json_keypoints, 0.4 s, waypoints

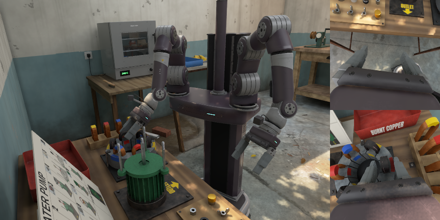R 484 -156 92, 71 -26 -65, -35 -94 0, 49. L 379 333 77, 59 -29 -75, -46 -89 -2, 94. Base. Camera 1075 573 532, -72 -61 -35, -63 77 -5
{"right": {"points": [398.1, -124.2, 170.0, 495.7, -123.7, 92.1, 471.4, -188.3, 91.8]}, "left": {"points": [307.6, 368.2, 166.6, 352.5, 282.4, 75.6, 404.9, 383.7, 77.4]}, "base": [0.0, 0.0, 0.000]}

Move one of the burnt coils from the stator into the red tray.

{"right": {"points": [399.0, -123.9, 167.7, 489.4, -141.8, 89.4, 479.3, -168.9, 89.3]}, "left": {"points": [307.3, 368.0, 167.1, 352.2, 282.4, 76.1, 404.6, 383.6, 78.0]}, "base": [0.2, -0.3, 0.002]}
